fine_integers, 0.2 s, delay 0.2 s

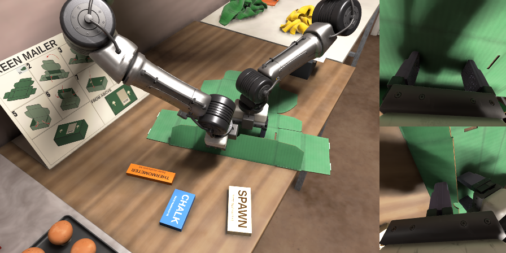R 311 -129 853, -39 24 -89, -76 46 46, 0. L 275 -30 815, 0 0 -100, 51 86 0, 80. Base. Camera 883 -360 1476, -71 18 -69, 26 97 -1
31137,-12863,85344,14001,-24785,-6011,0,27495,-2968,81483,8361,30282,0,7966,0,0,0

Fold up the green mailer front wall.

30587,-12678,84920,14121,-24993,-5571,0,27528,-2867,80778,8317,30260,22,8000,-5,-1,-1
